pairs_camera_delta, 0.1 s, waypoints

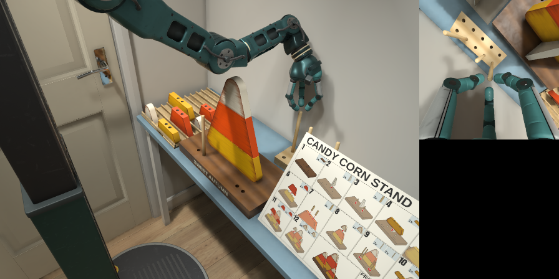R 298 -111 1002, 7 85 52, -77 -29 57, 22, tips 0 -19 152, 17 10 152, -17 10 153. Base. Camera 780, -2 -78 -63

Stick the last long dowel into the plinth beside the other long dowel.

position x=+1 y=+21 z=+19 rotation rx=+0.1 ry=+0.0 rz=-0.1 grip=-1 thumb thumb_x=+0 thumb_y=+1 thumb_z=+0 index index_x=+0 index_y=+0 index_z=+0 middle middle_x=+1 middle_y=+0 middle_z=+0 | base forward=+0 left=+0 turn_left=+0.0
